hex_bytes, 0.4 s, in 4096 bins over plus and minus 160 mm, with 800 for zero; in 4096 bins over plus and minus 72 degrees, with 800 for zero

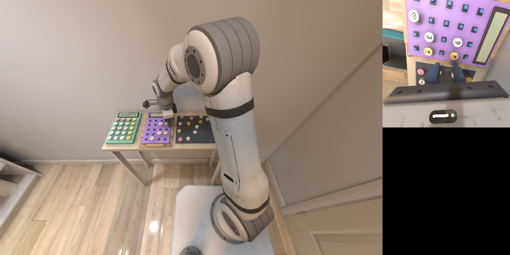R -117 561 471, -1 100 0, -28 -1 96, 28. Camera 628, 0 79 62, 100 0 0

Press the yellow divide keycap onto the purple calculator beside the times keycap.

6386C79368007F97E4BEA
